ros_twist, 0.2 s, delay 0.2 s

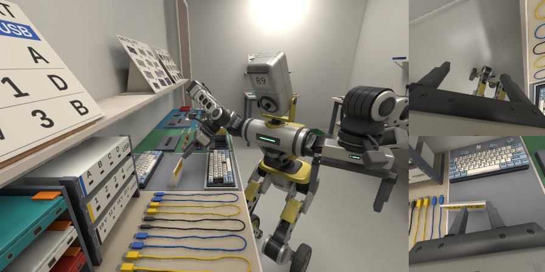R 434 -191 903, 51 -48 -71, -68 -73 0, 40. L 400 340 954, 0 0 -100, 19 -98 0, 110. Base. Camera 865 384 1239, -64 -68 -35, -72 69 -4

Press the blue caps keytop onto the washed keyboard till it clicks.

right_twist: {linear: {x: 0.148, y: -0.264, z: -0.010}, angular: {x: 0.12, y: 0.07, z: -0.46}}
right_gripper: {position: 0.040}
left_twist: {linear: {x: 0.000, y: 0.000, z: 0.000}, angular: {x: 0.00, y: 0.00, z: 0.00}}
left_gripper: {position: 0.110}
cmd_vel: {linear: {x: 0.000, y: 0.000}, angular: {z: 0.00}}
